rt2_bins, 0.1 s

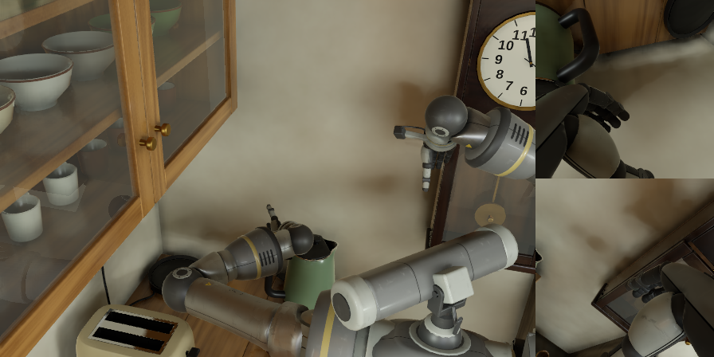R 429 53 588, 0 0 -100, 100 0 0, 81, tips 13 -10 103, 18 89 104, 3 90 105, -11 90 102, -24 88 86. L 595 434 306, 78 58 22, -26 0 96, 57, tips 12 -4 104, 18 -74 105, 3 -74 105, -10 -75 102, -23 -76 91. Camera -676 90 1177, 84 23 -49, 27 -96 1

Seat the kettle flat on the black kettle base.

0 128 128 128 128 128 128 0 128 128 128 128 128 128 128 128 128 128 128 128 128 128 128 122 131 127 162 142 121 73 128 128 128 128 128 128 128 128 128 128 128 128 128 128 128
